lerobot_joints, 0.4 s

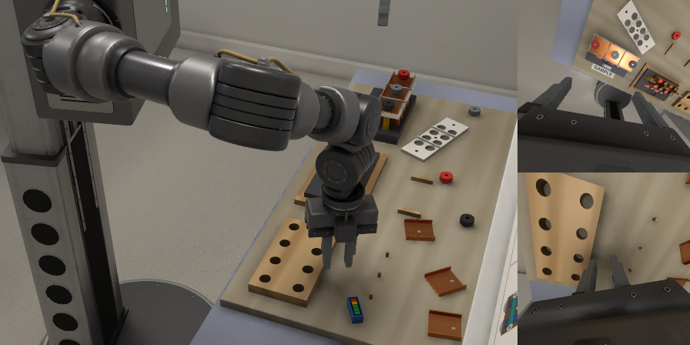R joints 103 34 -126 105 -60 3 -126, 504 -278 64, 0 0 -100, 97 26 0, 26. L joints 125 30 -121 96 -75 28 152, 546 271 277, 0 0 -100, 0 -100 0, 110. Torso joints 745. Base. Camera 526 -1225 949, -13 79 -60, 99 16 -1
{"right_j1.pos": 102.5, "right_j2.pos": 34.0, "right_j3.pos": -125.5, "right_j4.pos": 105.4, "right_j5.pos": -60.1, "right_j6.pos": 2.9, "right_j7.pos": -126.0, "right_grip.pos": 23, "left_j1.pos": 124.9, "left_j2.pos": 29.8, "left_j3.pos": -121.0, "left_j4.pos": 96.3, "left_j5.pos": -74.7, "left_j6.pos": 28.3, "left_j7.pos": 152.1, "left_grip.pos": 100, "t1.pos": 745.1, "forward.pos": 0.0, "left.pos": 0.0, "turn_left.pos": 0.0}

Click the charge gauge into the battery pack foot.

{"right_j1.pos": 102.7, "right_j2.pos": 35.4, "right_j3.pos": -126.1, "right_j4.pos": 103.6, "right_j5.pos": -59.9, "right_j6.pos": 3.7, "right_j7.pos": -129.0, "right_grip.pos": 23, "left_j1.pos": 124.9, "left_j2.pos": 29.7, "left_j3.pos": -120.9, "left_j4.pos": 96.3, "left_j5.pos": -74.7, "left_j6.pos": 28.3, "left_j7.pos": 152.2, "left_grip.pos": 100, "t1.pos": 745.1, "forward.pos": 0.2, "left.pos": 0.0, "turn_left.pos": 0.0}
